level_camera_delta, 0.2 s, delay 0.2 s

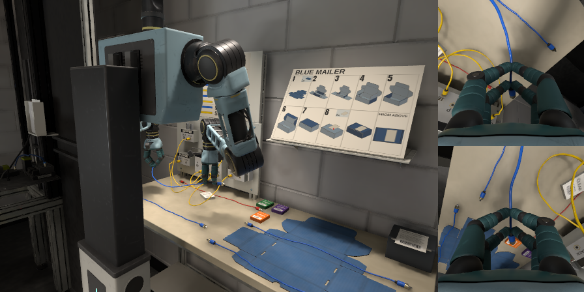R -28 367 1040, 1 100 0, 11 0 99, 0, tips 19 -8 129, 19 5 128, -19 8 130, -19 -8 129. L -307 370 1280, 4 100 3, -99 3 10, 0, tips 19 6 129, 19 -5 128, -19 -8 130, -19 7 130. Base. Camera 520, 0 21 98, 100 -2 0

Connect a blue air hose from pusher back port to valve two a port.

R468493536500440501500t500512494i500483491m500480489r500519490 L513508539503564493500t500488494i500517490m500521488r500480489 B500500500
